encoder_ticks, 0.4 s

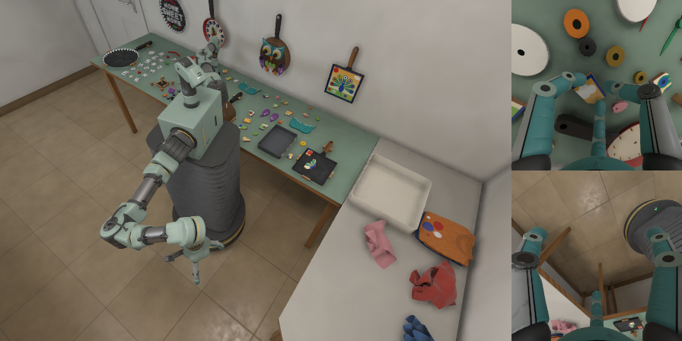R joints 142 92 -118 107 -146 150 27, 310 -538 205, 0 0 -100, -31 95 0, 142, tips 0 -82 147, 71 41 147, -71 41 147. L joints 97 133 -98 38 -141 118 97, -280 724 36, -17 -22 -96, -60 -75 27, 35, tips 0 19 143, 27 -10 146, -27 -9 146. Torso joints 323. Base. Camera 551 -760 1128, -16 58 -80, 94 33 5
3667,3099,705,3268,386,3756,2350,142,0,-82,147,71,41,147,-71,41,147,3156,3567,928,2480,442,3390,3146,35,0,19,143,27,-10,146,-27,-9,146,323,0,0,2048

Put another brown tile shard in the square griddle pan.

3667,3099,705,3268,386,3756,2350,142,0,-82,147,71,41,147,-71,41,147,3018,3631,994,2679,517,3465,3062,20,0,19,143,11,-6,141,-11,-6,141,323,0,0,2048
